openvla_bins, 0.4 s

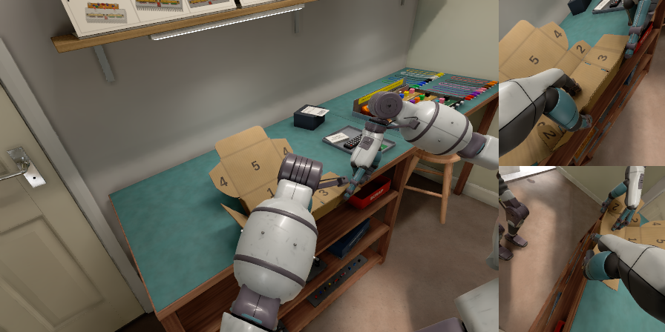R 397 46 928, 26 73 63, -77 55 -32, 0, tips 34 100 109, 38 181 116, 7 50 81. L 145 164 797, 13 89 43, 13 42 -90, 76, tips 28 -34 153, 30 -130 153, 6 -130 155. Base. Camera 1431, -11 -82 -56

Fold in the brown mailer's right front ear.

87 121 135 128 128 128 0 128 128 128 128 129 127 128 128 128 128 128 128 128 128 128 131 128 128 128 128 128 128 128 128 128 128 128 128
